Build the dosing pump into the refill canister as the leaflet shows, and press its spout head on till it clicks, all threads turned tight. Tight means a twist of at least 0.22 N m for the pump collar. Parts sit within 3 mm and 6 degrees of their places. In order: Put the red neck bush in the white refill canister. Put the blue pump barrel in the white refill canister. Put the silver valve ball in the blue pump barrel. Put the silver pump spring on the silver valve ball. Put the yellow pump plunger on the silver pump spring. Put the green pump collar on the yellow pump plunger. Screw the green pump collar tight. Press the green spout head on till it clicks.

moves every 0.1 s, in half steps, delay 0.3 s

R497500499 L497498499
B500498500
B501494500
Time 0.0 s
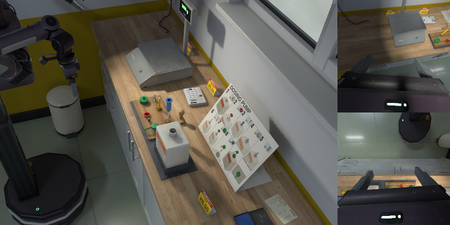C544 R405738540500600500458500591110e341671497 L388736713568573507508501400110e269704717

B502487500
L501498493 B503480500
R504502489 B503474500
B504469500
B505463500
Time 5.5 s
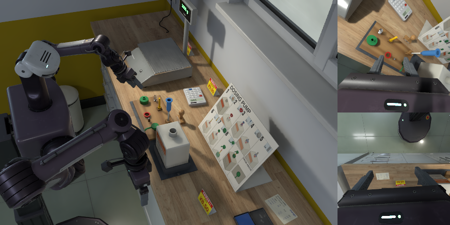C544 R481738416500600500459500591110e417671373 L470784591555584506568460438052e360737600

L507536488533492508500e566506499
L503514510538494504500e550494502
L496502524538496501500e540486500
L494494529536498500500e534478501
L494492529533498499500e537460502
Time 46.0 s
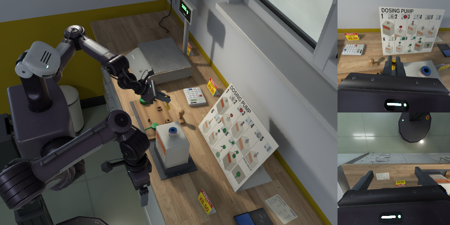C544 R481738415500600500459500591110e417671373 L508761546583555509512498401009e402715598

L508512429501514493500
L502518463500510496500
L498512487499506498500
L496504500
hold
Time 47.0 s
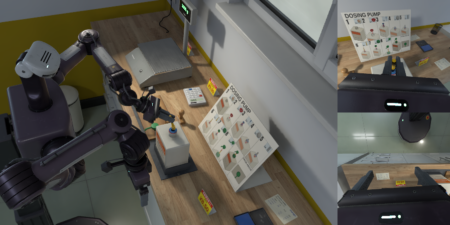C544 R481738415500600500459500591110e417671373 L513762518587549494493500400009e417716591

L496502502502500513500
L506502499501500524500
L514504497501500530500
L514504497503500530500
L506502499502500519500
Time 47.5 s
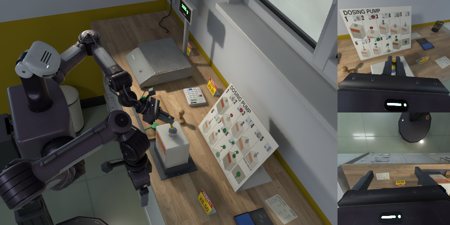C544 R481738415500600500459500591110e417671373 L512764518585552494493500400009e418716590

hold
hold
hold
hold
hold
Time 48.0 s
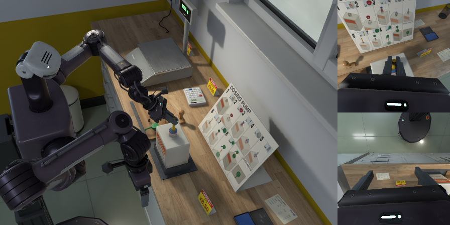C544 R481739415500600500459500591110e417671373 L515765517573568495493500400009e425712584

L500508500
L498518501
L498518501
L496514502500500500531
L496508502
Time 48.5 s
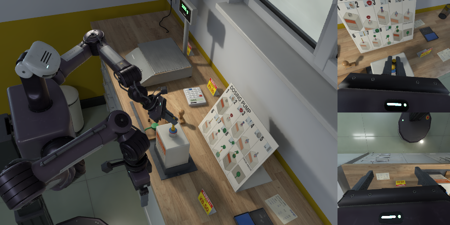C544 R481738415500600500459500591110e417671373 L515766518573568495493500400009e425712584

hold
hold
hold
hold
hold
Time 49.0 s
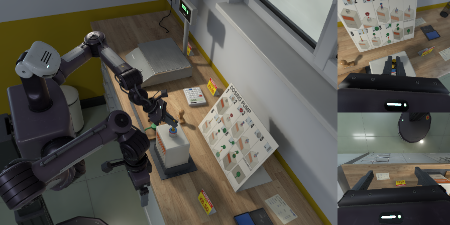C544 R481738415500600500459500591110e417671373 L515769518573568495493500400010e425714584

hold
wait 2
L496474500500500500524
L495448504498498501500
L487440528495490504500
L478446555493480508500
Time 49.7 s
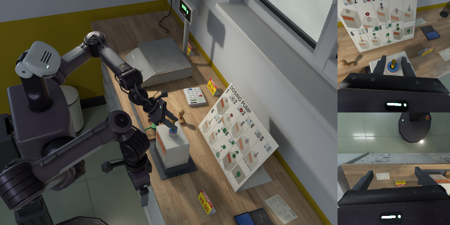C544 R481738415500600500459500591110e417671373 L515767518573568495493500400040e425713584

L472468576490474512500e466480521
L470494588486470513500e461494526
L467508592486468513500e464498522
L467516587487468515500e462486518
L467522583487468515500e463484516
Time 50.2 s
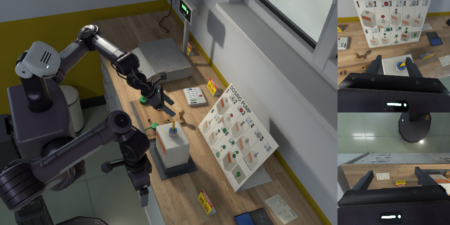C544 R481738415500600500459500591110e417671373 L510757533567574503513492401064e417708589

L465528579487468515500e465488515
L463534580487468515500e468500516
L464538577489468514500e474510515
L463544576489468514500e477514513
L465544575486468513500e476502510
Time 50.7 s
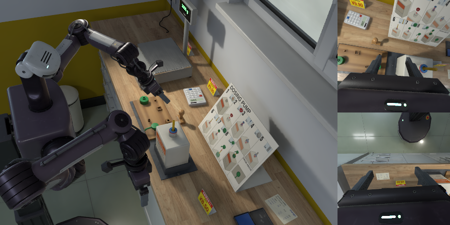C544 R481738415500600500459500591110e417671373 L502763554555583511541485410064e408705593

L463546576487468515500e478502509
L465544575487468515500e484512508
L464546573487468515500e488518508
L463546571486468513500e490518507
L463546571489468514500
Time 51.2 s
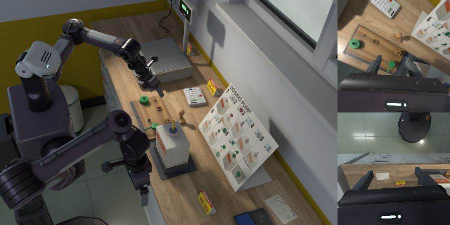C544 R481738415500600500459500591110e417671373 L493775576538591515569482429064e400707597

L463544571489468514500
L465544570486468513500e500502500
L465546570486468513500e510500497
L468546567489468514500
L468552558489468514500
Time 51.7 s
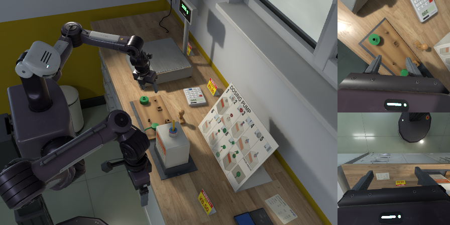C544 R481738415500600500459500591110e417671373 L483790598519598511591487460064e397712599

L474558544489470514500
L481562529488472512500
L489554514491476509500
L493540503495484507500
L496520500497492504500
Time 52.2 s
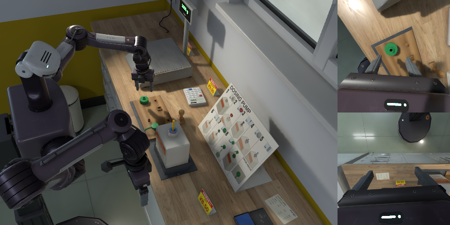C544 R481738416500600500459500591110e417671373 L476806613504600503599497489064e403717598

L497506499
hold
hold
hold
hold
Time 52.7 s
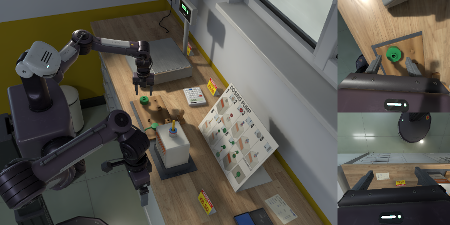C544 R481738415500600500459500591110e417671373 L475812614500600500600500497064e406720597

L499498498
L498496496
hold
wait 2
L499516498
L498534496
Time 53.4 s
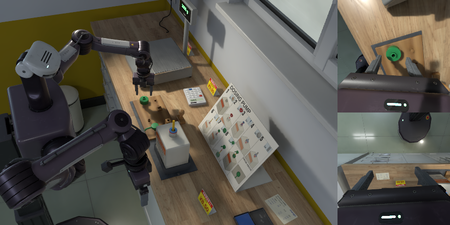C544 R481738415500600500459500591110e417671373 L475812614500600500600500497064e406720597

L498540496
L499538498
L499534498
L497526499500500500460
L497516499500500500460
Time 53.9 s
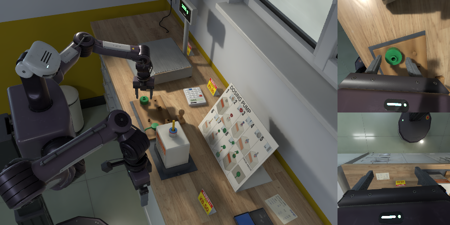C544 R481738415500600500459500591110e417671373 L475819613500600500600500497064e407723597

L496506497500500500460
L496500497500500500460
L497498499500500500460
L497498499500500500490
L499498498500500500490
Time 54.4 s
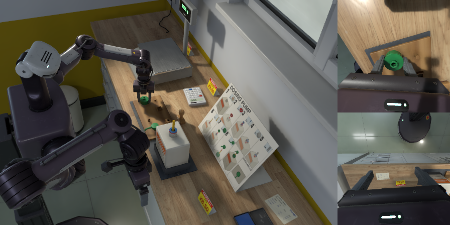C544 R481738415500600500459500591110e417671373 L475824613500600500600500497046e409726596

L499498498500500500490
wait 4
L497498499
hold
L495498498
hold
L497498499
hold
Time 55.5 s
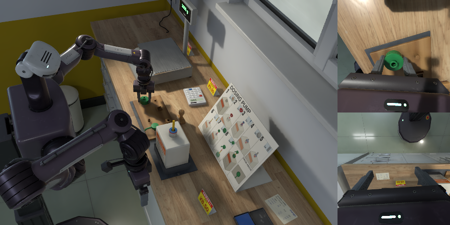C544 R481738415500600500459500591110e417671373 L475824613500600500600500497046e409726596

hold
L499486498502492499500
L498470496502484499500
L502452486500474500500
L508438471500468500500e502466499
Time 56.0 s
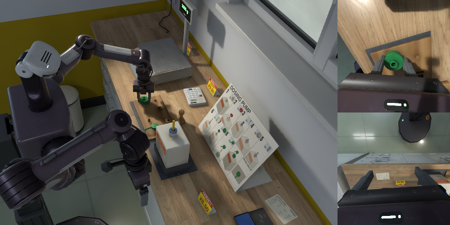C544 R481738416500600500459500591110e417671373 L475823613500600500600500500046e408726596

L516432450500466500500e510454493
L525430432498466501500e520448486
L528432424498468501500e526448481
L529430423500468500500e527450478
L527430422500466500500e528454475
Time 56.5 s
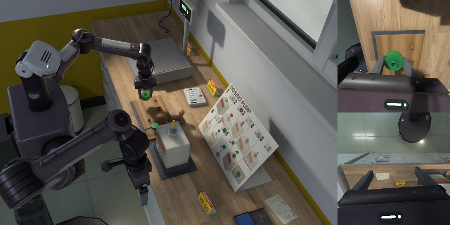C544 R481738416500600500459500591110e417671373 L478809605500600500597500526046e407719596

L526430425498466501500e529446468
L524432426498466501500e531444463
L526430425500466500500e531444458
L528430424500468500500e531448454
L529430426500468500500e530448448
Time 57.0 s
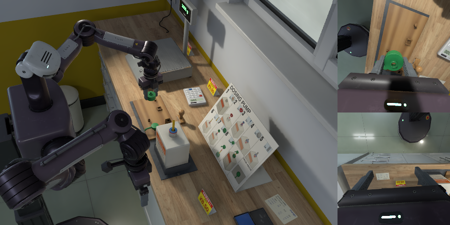C544 R481738415500600500459500591110e417671373 L487788582500600500581500558046e415701588

L527432427498466501500e527446442
L526432425498466501500e526448439
L525434423500466500500e527456436
L527438422500466500500e527462431
L530448416499466498500e531474431
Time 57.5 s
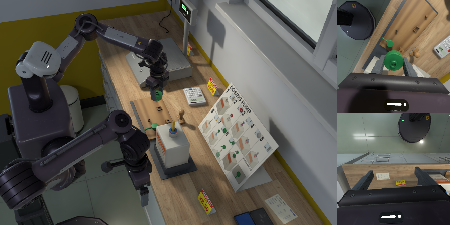C544 R481738415500600500459500591110e417671373 L494771563500600500561500579046e421688577

L533460413499466498500e534482428
L533474408500466500500e537492424
L534486406500466500500e538500422
L533496408497466499500e537510424
L530502416497468499500e533516431
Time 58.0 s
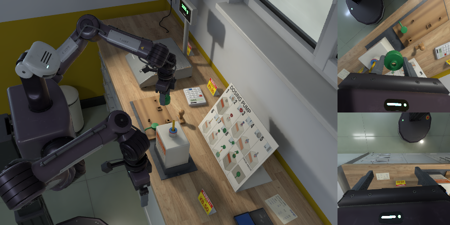C544 R481738415500600500459500591110e417671373 L505756537500600500529500596046e430678554

L518514445499476498500e525516455
L507520472499484498500e517516481
L500514491e510512493
L496504502500498500500
hold
